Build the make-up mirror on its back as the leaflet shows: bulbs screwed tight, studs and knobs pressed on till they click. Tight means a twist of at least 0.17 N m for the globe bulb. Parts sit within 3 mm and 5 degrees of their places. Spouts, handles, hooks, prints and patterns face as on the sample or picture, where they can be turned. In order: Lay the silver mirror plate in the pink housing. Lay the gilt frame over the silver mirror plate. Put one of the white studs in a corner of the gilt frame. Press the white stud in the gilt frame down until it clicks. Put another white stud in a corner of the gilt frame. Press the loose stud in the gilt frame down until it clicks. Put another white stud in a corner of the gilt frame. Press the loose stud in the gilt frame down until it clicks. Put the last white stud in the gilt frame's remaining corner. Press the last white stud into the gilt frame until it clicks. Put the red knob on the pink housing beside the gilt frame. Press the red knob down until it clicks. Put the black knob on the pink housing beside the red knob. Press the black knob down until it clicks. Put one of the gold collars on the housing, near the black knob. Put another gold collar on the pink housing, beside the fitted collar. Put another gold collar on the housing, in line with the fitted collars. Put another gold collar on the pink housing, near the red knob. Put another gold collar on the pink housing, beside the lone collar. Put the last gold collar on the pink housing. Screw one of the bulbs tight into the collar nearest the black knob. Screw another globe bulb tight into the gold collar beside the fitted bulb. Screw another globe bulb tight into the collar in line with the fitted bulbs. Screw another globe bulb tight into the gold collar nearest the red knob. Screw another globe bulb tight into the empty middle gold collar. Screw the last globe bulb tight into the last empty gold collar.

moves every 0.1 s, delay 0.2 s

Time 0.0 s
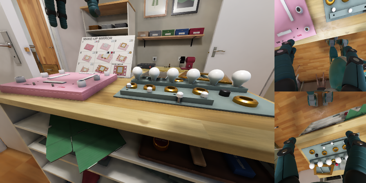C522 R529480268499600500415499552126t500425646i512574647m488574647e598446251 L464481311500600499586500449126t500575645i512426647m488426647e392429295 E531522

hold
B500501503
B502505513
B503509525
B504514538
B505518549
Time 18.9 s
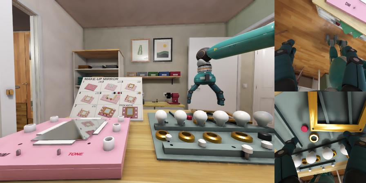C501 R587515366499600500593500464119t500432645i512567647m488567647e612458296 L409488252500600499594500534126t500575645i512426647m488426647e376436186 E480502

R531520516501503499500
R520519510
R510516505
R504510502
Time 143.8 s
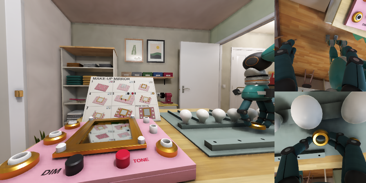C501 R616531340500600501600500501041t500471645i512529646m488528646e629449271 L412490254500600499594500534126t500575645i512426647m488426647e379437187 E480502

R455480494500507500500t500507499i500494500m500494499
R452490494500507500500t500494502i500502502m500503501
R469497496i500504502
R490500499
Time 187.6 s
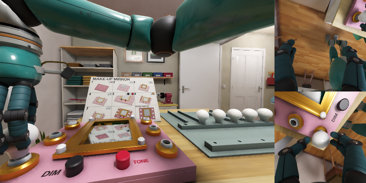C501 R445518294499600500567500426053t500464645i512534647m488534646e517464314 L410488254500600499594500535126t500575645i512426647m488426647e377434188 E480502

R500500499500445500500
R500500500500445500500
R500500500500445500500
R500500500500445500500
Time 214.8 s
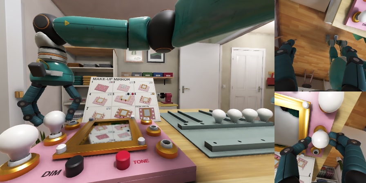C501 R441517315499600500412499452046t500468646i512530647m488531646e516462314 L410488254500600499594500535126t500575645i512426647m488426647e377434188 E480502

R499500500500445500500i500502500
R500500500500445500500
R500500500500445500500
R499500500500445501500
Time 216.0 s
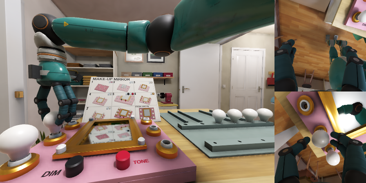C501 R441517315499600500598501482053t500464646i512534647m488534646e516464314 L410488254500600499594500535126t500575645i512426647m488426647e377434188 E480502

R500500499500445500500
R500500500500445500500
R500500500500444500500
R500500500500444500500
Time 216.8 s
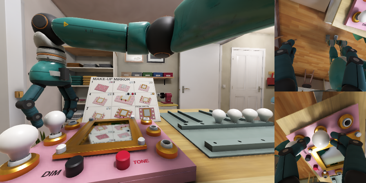C501 R441517315499600500509500600053t500464646i512534647m488534646e516465314 L410488254500600499594500535126t500575645i512426647m488426647e377434188 E480502

R500500500500445500500
R500500501500445500500
R500500501500446500500
R501500500500451500500
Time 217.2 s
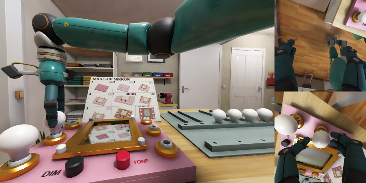C501 R441517315499600500433499574053t500464646i512534647m488534646e516466314 L410488254500600499594500535126t500575645i512426647m488426647e377434188 E480502

R501500500500460500500t500504500i500496500m500496500
R500500500500479500500t500512500i500489500m500489500
R500500500500496500500t500504499i500497499m500497500
Rt500502500i500498500m500498500
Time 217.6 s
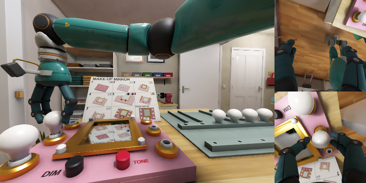C501 R441517315499600500402499518050t500466646i512533647m488533646e516466314 L410488254500600499594500535126t500575645i512426647m488426647e377434188 E480502

R500500500t500505498i500497499m500497499
Rt500511498i500492499m500492499
Rt500516496i500488498m500488498
R500500500500504500500
R500500500500520500500t500515496i500488497m500488497
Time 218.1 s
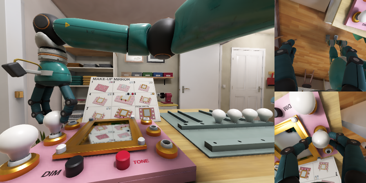C501 R441517315499600500402499518041t500471645i512529646m488529646e516466314 L410488254500600499594500535126t500575645i512426647m488426647e377434188 E480502

R500500500500537500500
R499500500500548500500
R500500500500553500500
R500500500500555500500
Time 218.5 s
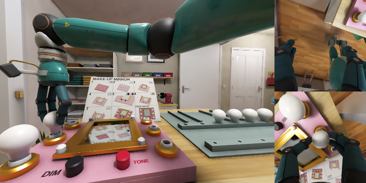C501 R441517315499600500415499553040t500471645i512528646m488529646e516466314 L410488254500600499594500535126t500575645i512426647m488426647e377434188 E480502

R500500500499555500500
R500500500499555500500
R500500500500554500500
R500500500500554500500
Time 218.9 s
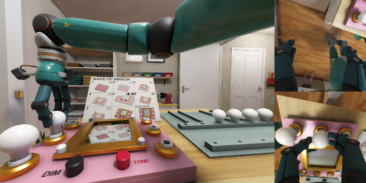C501 R441517315499600500481500598040t500471645i512528646m488529646e516465314 L410488254500600499594500535126t500575645i512426647m488426647e377434188 E480502

R500500500500555500500
R500500500500555500500
R500500499500555500500
R500500499499555500500
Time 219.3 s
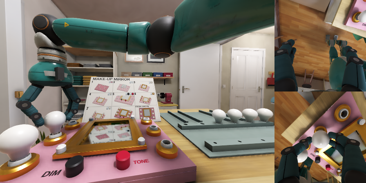C501 R441517315499600500559500581040t500471645i512528646m488529646e516465314 L410488254500600499594500535126t500575645i512426647m488426647e377434188 E480502

R500500499499554500500
R500500499500554500500
R500500499500555500500
R500500499499555500500
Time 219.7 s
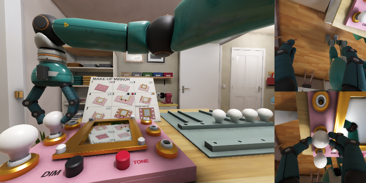C501 R441517316499600500599501512040t500471645i512528646m488529646e516465314 L410488254500600499594500535126t500575645i512426647m488426647e377434188 E480502

R500500499499554500500
R500500499500554500500e500503500
R500500499500555500500
R500500499500555500500
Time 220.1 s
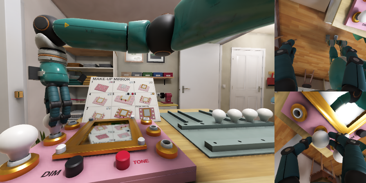C501 R441517316499600500576500435040t500471645i512528646m488529646e516464314 L410488254500600499594500535126t500575645i512426647m488426647e377434188 E480502

R500500499500555500500
R500500499500555500500
R500500499500555500500
R500500499500554500500
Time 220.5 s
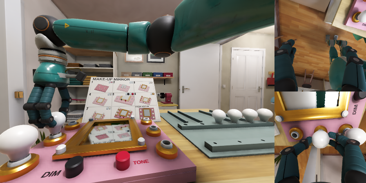C501 R441518316499600500504500400040t500471645i512528646m488528646e516465314 L410489254500600499594500535126t500575645i512426647m488426647e377434188 E480502

R500500499500554500500
R500500499500555500500
R500500499500552500500t500512497i500492498m500491498
R500500500500537500500t500504499i500497499m500497499
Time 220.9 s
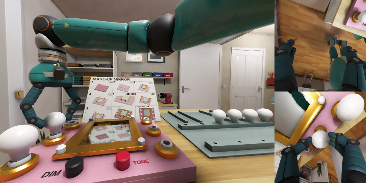C501 R441518315500600500430500429040t500471645i512528646m488528646e516464314 L410489254500600499594500535126t500575645i512426647m488426647e377434188 E480502

R500500500500520500500t500499500i500501500m500501500
R500500500500501500500t500498500i500502500m500502500
R500500500500485500500t500497500i500503500m500503500
R500500500500468500500t500496500i500504500m500504500
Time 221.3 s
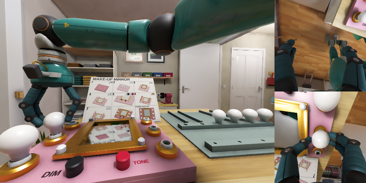C501 R441518315500600500406500467043t500469645i512529646m488530646e516463314 L410489254500600499594500535126t500575645i512426647m488426647e377434188 E480502

R500500500500455500500t500496500i500504500m500504500
R499501500500450500500
R499501500500449500500i500502500
R500500501500449500500
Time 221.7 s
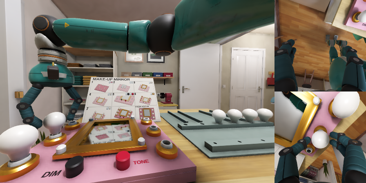C501 R441518315500600500435500424051t500465645i512533646m488534646e516464314 L410489254500600499594500535126t500575645i512426647m488426647e377434188 E480502

R500499501500449500500
R500500500500449500500
R500500499500449500500
R500500500500449500500
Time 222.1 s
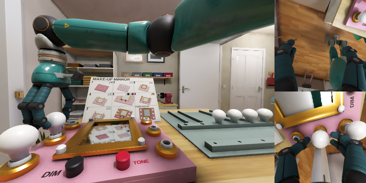C501 R441518316499600500506500400053t500465645i512534646m488534646e516464314 L410489254500600499594500535126t500575645i512426647m488426647e377434188 E480502

R500500500500449500500
R500500500500449500500
R499500500500449500500
R499500500500449500500
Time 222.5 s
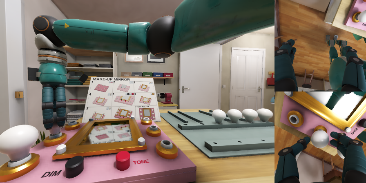C501 R441518315499600500573500432053t500465645i512534646m488534646e516465314 L410489254500600499594500535126t500575645i512426647m488426647e377434188 E480502

R500500499500449500500
R500500499500449500500
R500500500500449500500
R500500500500449501500
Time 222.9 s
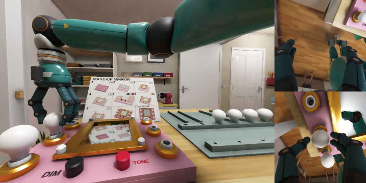C501 R441518315500600500600500502053t500465645i512534646m488534646e516465314 L410489254500600499594500535126t500575645i512426647m488426647e377434188 E480502

R500500500500449501500
R500500500500449500500
R500500500500449500500
R500500500500449500500
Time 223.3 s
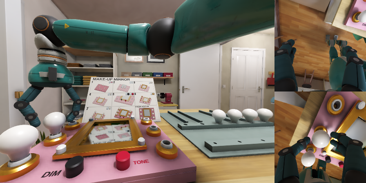C501 R441518315499600500570501571053t500465645i512534646m488534646e516466314 L410489254500600499594500535126t500575645i512426647m488426647e377434188 E480502

R501500500500450500500
R501500500500454500500
R501500500500461500500t500504500i500496500m500496500
R500500500500479500500t500511500i500489500m500489500
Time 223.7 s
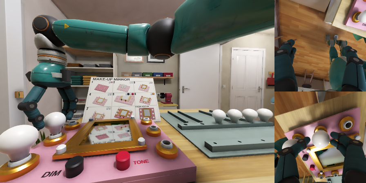C501 R441518315499600500503500600053t500465645i512534646m488534646e516466314 L410489254500600499594500535126t500575645i512426647m488426647e377434188 E480502

R500500500500496500500t500504499i500497500m500497500
Rt500502500m500498500
Rt500505499i500497499m500497499
Rt500511498i500491499m500492499
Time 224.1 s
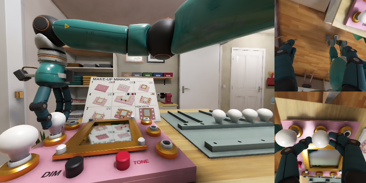C501 R441518315499600500477500597044t500469645i512530647m488530647e516466314 L410489254500600499594500535126t500575645i512426647m488426647e377434188 E480502

Rt500515496i500487498m500488498
R500500500500503500500
R500500500500517500500t500515496i500487497m500488497
R500500499500533500500i500488497
R500500500500544500500
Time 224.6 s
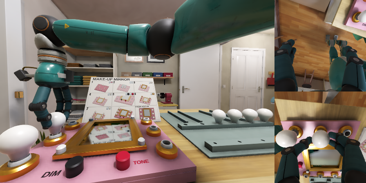C501 R441518315499600500482500598040t500471645i512529647m488528646e516466314 L410489254500600499594500535126t500575645i512426647m488426647e377434188 E480502

R500500500500550500500
R500500500500553500500
R500500500500554500500
R500500500500554500500
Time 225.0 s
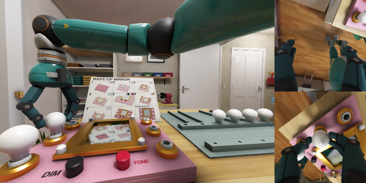C501 R441518315499600500548500588040t500471645i512529647m488528646e516466314 L410489254500600499594500535126t500575645i512426647m488426647e377434188 E480502

R500500500500553500500
R500501500500553500500
R500501500500554500500
R501500500500554500500
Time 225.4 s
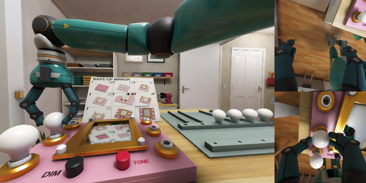C501 R441518315499600500596501527040t500471645i512528647m488528646e516466314 L410489254500600499594500535126t500575645i512426647m488426647e377434188 E480502

R501500500499553500500
R501501500499553500500
R501501500500554500500
R501500500500554499500
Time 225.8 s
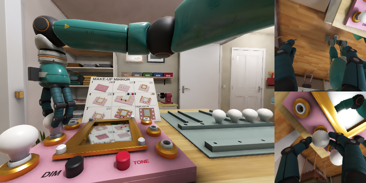C501 R441518316499600500586501449040t500471645i512528646m488528646e516465314 L410489254500600499594500535126t500575645i512426647m488426647e377434188 E480502

R501500500500553499500
R501501499500553500500
R501501499500554500500
R501500499499554500500
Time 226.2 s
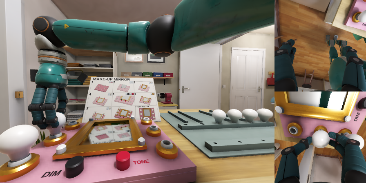C501 R441518316500600500523501403040t500471645i512528646m488528646e516465314 L410489254500600499594500535126t500575645i512426647m488426647e377434188 E480502

R501501499499554500500
R501501499500553500500
R501500499500551500500
R501500499500540500500
